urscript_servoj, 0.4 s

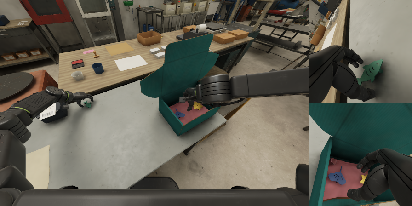R joints 120 52 -118 139 -119 72 -87, 430 -149 212, 0 -1 -100, 100 0 0, 45, tips 13 10 104, 20 68 105, 5 68 105, -8 34 56, -18 33 50. L joints 66 56 -86 43 134 -46 -82, 598 478 18, 14 6 -99, -74 67 -6, 58, tips 13 -4 104, 20 -74 105, 5 -74 105, -8 -34 56, -18 -33 50. Torso joints 761. Base. Head 0 50. Camera 131 1 577, 64 0 -77, 0 -100 0
servoj([2.1020, 0.9000, -2.0670, 2.4213, -2.0770, 1.2619, -1.5194]) # right
rq_move(112) # right
set_thumb([0.013, 0.010, 0.104]) # right
set_index([0.020, 0.068, 0.105]) # right
set_middle([0.005, 0.068, 0.105]) # right
set_ring([-0.008, 0.034, 0.056]) # right
set_little([-0.018, 0.033, 0.050]) # right
servoj([1.1522, 0.9704, -1.5050, 0.7439, 2.3428, -0.8107, -1.4339]) # left
rq_move(73) # left
set_thumb([0.013, -0.004, 0.104]) # left
set_index([0.020, -0.074, 0.105]) # left
set_middle([0.005, -0.074, 0.105]) # left
set_ring([-0.008, -0.034, 0.056]) # left
set_little([-0.018, -0.033, 0.050]) # left
set_torso([0.761])
set_base([0.000, 0.000, 0.0000])
set_head([0.0009, 0.8711])

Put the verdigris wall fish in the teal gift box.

set_middle([0.005, 0.069, 0.105]) # right
set_ring([-0.009, 0.034, 0.055]) # right
servoj([1.1447, 0.9628, -1.5007, 0.7324, 2.3455, -0.8087, -1.4422]) # left
rq_move(80) # left
set_thumb([0.013, -0.008, 0.104]) # left
set_index([0.020, -0.071, 0.105]) # left
set_middle([0.005, -0.071, 0.105]) # left
set_head([0.0034, 0.8720])
